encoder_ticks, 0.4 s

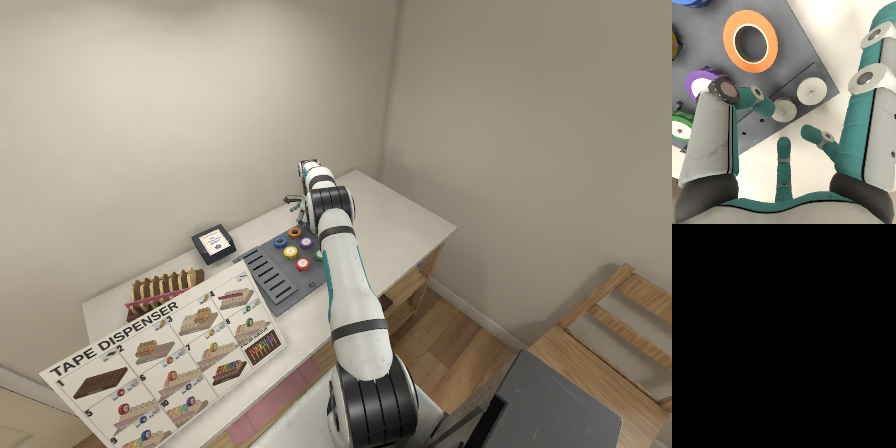R joints 31 67 46 0 66 63, 688 -370 834, 0 0 -100, -7 -100 0, 43, tips 0 -29 133, 111 -36 131, 17 24 132, -17 24 132, -111 -36 131. Torso joints 647. Base. Camera 5 128 1599, 54 -50 -68, -67 -74 0
2396,2814,2577,2048,2799,2769,43,0,-29,133,111,-36,131,17,24,132,-17,24,132,-111,-36,131,647,0,0,2048

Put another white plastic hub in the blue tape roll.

2395,2830,2575,2048,2784,2770,43,0,-29,133,113,-37,128,18,24,132,-17,24,132,-113,-37,129,647,0,0,2048
